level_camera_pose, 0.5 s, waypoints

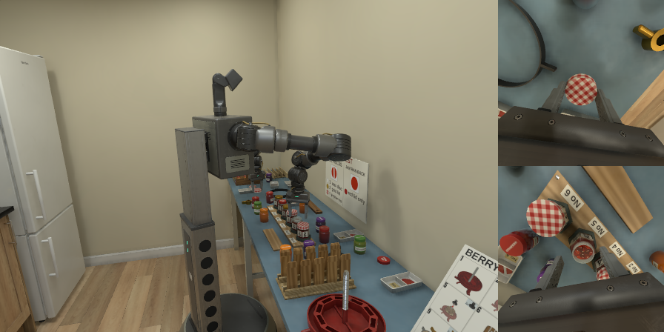R 220 586 1387, 0 100 0, -93 0 36, 68. L 28 635 2006, 0 100 0, -93 0 -35, 54. Base. Camera 692, -1 22 97, 100 5 0
R555646597500600500407500536068 L507659751500600500407500465054 B500500500

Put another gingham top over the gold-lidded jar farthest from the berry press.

R576635577502600503421500561068 L520643723500600500428500430048
